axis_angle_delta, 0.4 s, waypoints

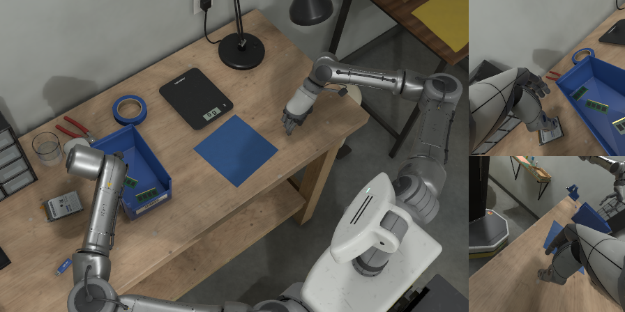R 538 -366 54, 0 4 -100, -5 100 4, 22, tips 14 24 134, 16 78 135, 7 47 80, -11 44 72. L 789 243 182, 1 0 -100, -97 25 -1, 59, tips 12 -13 134, 25 -89 135, 7 -88 135, -11 -89 132. Base. Camera -20 543 1586, 34 -38 -86, -68 -73 5

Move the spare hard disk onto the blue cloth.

right position: 0.1 -0.1 -0.1; gripper: 2.2; thumb: 0.0 0.0 0.0; index: 0.0 0.0 0.0; middle: 0.0 0.0 0.0; ring: 0.0 0.0 -0.1
left position: 3.3 7.9 -3.0; rotation: 0.12 -0.08 -0.99 3.4; gripper: 5.9; thumb: 0.0 0.0 0.0; index: 0.1 0.0 0.0; middle: 0.0 0.0 0.0; ring: 0.0 0.0 0.0
base: 0.0 -0.1 0.0
